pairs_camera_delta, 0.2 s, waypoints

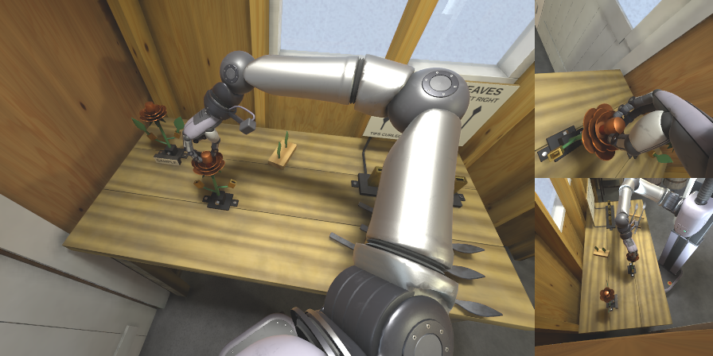R -142 -54 518, -1 61 79, -98 17 -14, 17, tips 9 23 104, 21 55 106, 5 52 105, -8 36 47. Base. Head -31 53. Camera 1443, 0 -61 -80

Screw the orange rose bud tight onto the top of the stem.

position x=+0 y=+1 z=-1 rotation rx=-0.1 ry=+0.0 rz=-0.3 grip=+4 thumb thumb_x=+1 thumb_y=-2 thumb_z=+0 index index_x=+0 index_y=+3 index_z=+0 middle middle_x=+0 middle_y=+3 middle_z=+0 ring ring_x=+0 ring_y=+0 ring_z=+0 | base forward=+0 left=+0 turn_left=+0.0
